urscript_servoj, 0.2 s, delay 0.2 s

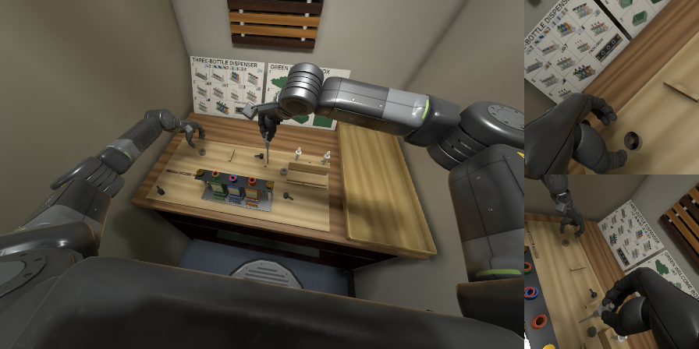R joints 89 19 -85 101 -119 70 -128, 474 54 311, 0 0 -100, 84 55 0, 2, tips 16 37 124, 23 56 126, 6 52 125, -10 42 56, -22 42 51. L joints 53 43 -51 52 73 -46 -18, 616 404 97, 0 0 -100, -97 24 0, 48, tips 15 -16 124, 24 -78 125, 6 -78 125, -10 -40 66, -21 -39 59. Torso joints 369. Base. Camera 66 13 689, 56 8 -82, 15 -99 0
servoj([1.5483, 0.3351, -1.4855, 1.7590, -2.0825, 1.2277, -2.2342]) # right
rq_move(249) # right
set_thumb([0.016, 0.037, 0.124]) # right
set_index([0.023, 0.056, 0.126]) # right
set_middle([0.006, 0.052, 0.125]) # right
set_ring([-0.010, 0.042, 0.056]) # right
set_little([-0.022, 0.042, 0.051]) # right
servoj([0.9168, 0.7450, -0.8924, 0.9006, 1.2732, -0.7992, -0.3055]) # left
rq_move(128) # left
set_thumb([0.015, -0.016, 0.124]) # left
set_index([0.024, -0.078, 0.125]) # left
set_middle([0.006, -0.078, 0.125]) # left
set_ring([-0.010, -0.040, 0.066]) # left
set_little([-0.021, -0.039, 0.059]) # left
set_torso([0.369])
set_base([0.000, 0.000, 0.0000])

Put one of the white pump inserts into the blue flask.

servoj([1.5782, 0.0935, -1.4871, 1.7188, -2.0829, 1.2639, -2.1631]) # right
rq_move(255) # right
set_thumb([0.016, 0.052, 0.119]) # right
set_index([0.022, 0.047, 0.123]) # right
set_middle([0.006, 0.047, 0.122]) # right
servoj([0.9173, 0.7448, -0.8934, 0.9023, 1.2711, -0.7994, -0.3025]) # left
set_thumb([0.014, -0.015, 0.124]) # left
set_index([0.024, -0.079, 0.125]) # left
set_base([0.000, 0.000, 0.0001])
